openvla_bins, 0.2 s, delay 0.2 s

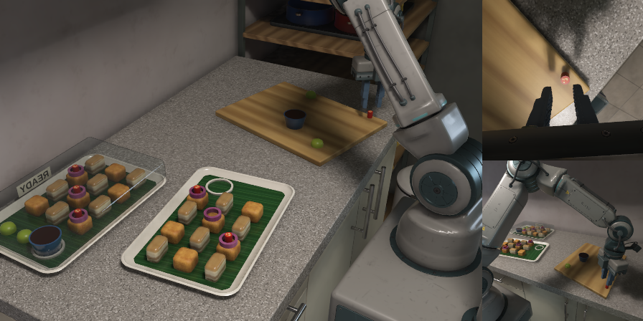R 333 -149 1394, 0 85 53, 99 -7 10, 27. Camera 682, 0 -85 -53

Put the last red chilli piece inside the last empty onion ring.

128 128 128 128 128 128 62
